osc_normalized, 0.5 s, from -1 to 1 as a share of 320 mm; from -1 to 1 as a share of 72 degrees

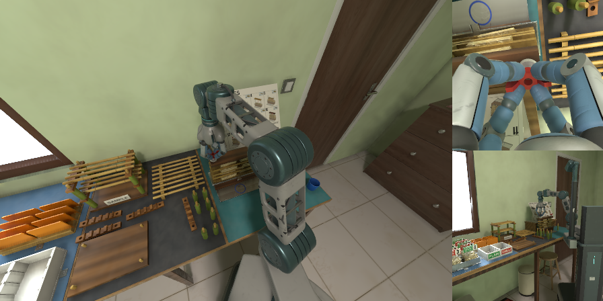R 395 437 242, 0 0 -100, 14 99 0, 16, tips 0 -18 156, 19 0 157, 0 18 156, -17 0 156. Base. Head 25 45. Camera 14 198 706, 64 30 -71, 42 -91 0

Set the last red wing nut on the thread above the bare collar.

[-0.001, 0.000, -0.019, 0.000, 0.000, -0.015, 0.98, 0.000, 0.000, 0.000, 0.000, 0.000, 0.000, 0.000, 0.000, 0.000, 0.000, 0.000, 0.000, 0.000, 0.000, 0.000, 0.000, 0.000]
